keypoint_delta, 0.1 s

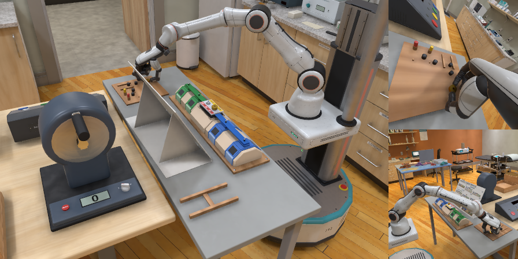R -228 817 1542, 0 100 0, -100 0 6, 10, tips 24 43 154, 25 87 156, 9 61 101, -14 57 91, -30 56 81. Base. Camera 825, 1 59 81, 100 -2 0

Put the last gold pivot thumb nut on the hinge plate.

R500492500491501501510501500t501504499i501495498m500500495r500500496l501501496 B500500500
